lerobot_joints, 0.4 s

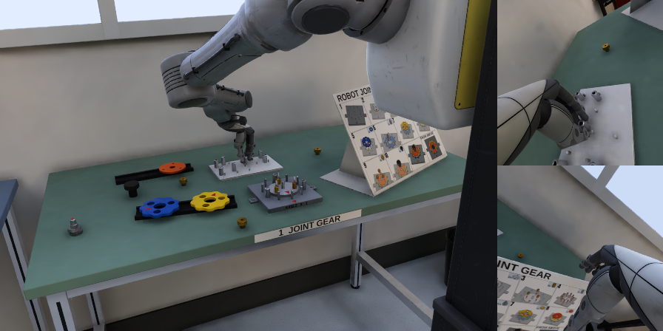R joints 47 89 -38 115 -108 66 -137, 560 -359 353, 0 0 -100, 100 0 0, 104, tips 9 -10 133, 25 112 135, 7 113 135, -11 113 131. L joints 57 35 -72 66 81 -35 -16, 753 143 34, 0 0 -100, -61 79 0, 10, tips 16 -37 134, 25 -63 135, 7 -63 135, -11 -43 71. Torso joints 881. Base. Camera -458 552 514, 88 -30 -37, -35 -94 -5
{"right_j1.pos": 46.9, "right_j2.pos": 89.0, "right_j3.pos": -37.8, "right_j4.pos": 114.6, "right_j5.pos": -107.5, "right_j6.pos": 65.6, "right_j7.pos": -137.2, "right_grip.pos": 100, "right_thumb_x.pos": 8.8, "right_thumb_y.pos": -10.0, "right_thumb_z.pos": 133.1, "right_index_x.pos": 24.9, "right_index_y.pos": 112.3, "right_index_z.pos": 134.9, "right_middle_x.pos": 6.5, "right_middle_y.pos": 112.7, "right_middle_z.pos": 135.3, "right_ring_x.pos": -11.4, "right_ring_y.pos": 113.1, "right_ring_z.pos": 131.3, "left_j1.pos": 56.6, "left_j2.pos": 34.8, "left_j3.pos": -71.6, "left_j4.pos": 66.4, "left_j5.pos": 80.7, "left_j6.pos": -35.1, "left_j7.pos": -16.0, "left_grip.pos": 10, "left_thumb_x.pos": 16.3, "left_thumb_y.pos": -36.6, "left_thumb_z.pos": 134.1, "left_index_x.pos": 25.3, "left_index_y.pos": -63.0, "left_index_z.pos": 135.5, "left_middle_x.pos": 7.1, "left_middle_y.pos": -62.5, "left_middle_z.pos": 135.4, "left_ring_x.pos": -10.6, "left_ring_y.pos": -43.3, "left_ring_z.pos": 70.9, "t1.pos": 881.2, "forward.pos": 0.0, "left.pos": 0.0, "turn_left.pos": 0.0}

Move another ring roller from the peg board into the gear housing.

{"right_j1.pos": 47.0, "right_j2.pos": 88.9, "right_j3.pos": -37.8, "right_j4.pos": 114.6, "right_j5.pos": -107.5, "right_j6.pos": 65.6, "right_j7.pos": -137.2, "right_grip.pos": 100, "right_thumb_x.pos": 8.8, "right_thumb_y.pos": -9.9, "right_thumb_z.pos": 133.1, "right_index_x.pos": 24.9, "right_index_y.pos": 112.2, "right_index_z.pos": 134.9, "right_middle_x.pos": 6.5, "right_middle_y.pos": 112.7, "right_middle_z.pos": 135.4, "right_ring_x.pos": -11.4, "right_ring_y.pos": 113.1, "right_ring_z.pos": 131.4, "left_j1.pos": 56.6, "left_j2.pos": 34.6, "left_j3.pos": -71.5, "left_j4.pos": 66.1, "left_j5.pos": 80.7, "left_j6.pos": -35.1, "left_j7.pos": -16.2, "left_grip.pos": 0, "left_thumb_x.pos": 16.7, "left_thumb_y.pos": -41.6, "left_thumb_z.pos": 132.8, "left_index_x.pos": 25.0, "left_index_y.pos": -59.1, "left_index_z.pos": 134.8, "left_middle_x.pos": 7.0, "left_middle_y.pos": -58.6, "left_middle_z.pos": 134.6, "left_ring_x.pos": -10.6, "left_ring_y.pos": -43.9, "left_ring_z.pos": 70.5, "t1.pos": 881.2, "forward.pos": -0.2, "left.pos": -0.1, "turn_left.pos": 0.0}
